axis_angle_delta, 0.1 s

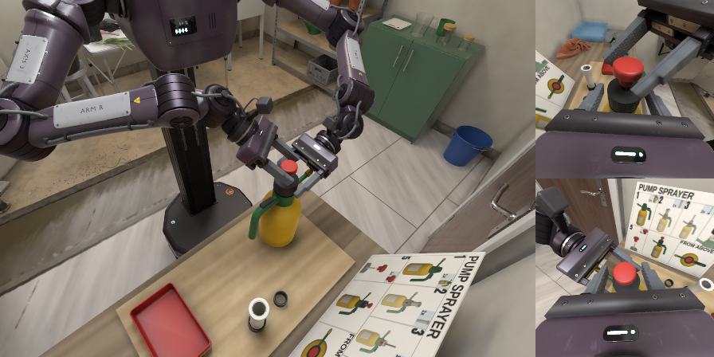R 534 -4 300, 64 49 -58, 61 -79 0, 60. L 531 -5 250, 4 -93 -37, -100 -5 0, 74. Base. Camera 801 -316 729, -48 44 -76, 62 78 7

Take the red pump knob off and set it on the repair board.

right position: -0.1 0.0 0.1
left position: 0.0 0.0 0.0
base: 0.0 0.0 0.0
